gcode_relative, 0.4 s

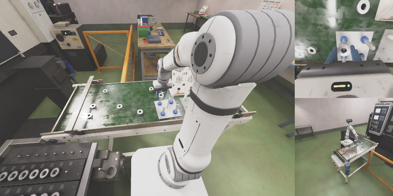R 452 4 109, -1 0 -100, 15 -99 0, 39. Base. Head -6 48. Camera 2 142 597, 66 -7 -74, -10 -100 0

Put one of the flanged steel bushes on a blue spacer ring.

G91 G1 X0.2 Y-0.1 Z-49.8 A0.0 B0.0 C0.0 S0.3
